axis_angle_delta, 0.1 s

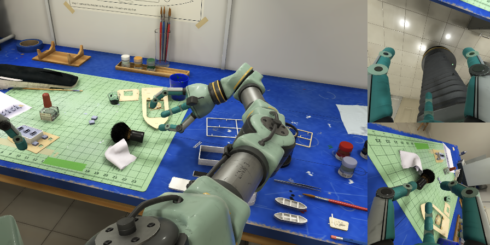R 573 -504 102, 48 74 -47, 85 -26 45, 55, tips 0 -36 147, 31 18 146, -31 18 146. L 447 -75 208, 0 0 -100, 0 -100 0, 142, tips 0 82 147, 71 -41 147, -71 -41 147. Camera -118 -158 584, 72 -43 -55, -50 -87 4

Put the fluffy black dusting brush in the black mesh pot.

right position: 0.6 0.1 0.1; rotation: 0.23 0.39 -0.89 0.9; gripper: 5.6; thumb: 0.0 0.0 0.0; index: 0.1 0.0 0.1; middle: -0.1 0.0 0.1
left position: 0.0 0.0 0.0; rotation: -0.76 -0.64 -0.10 0.1
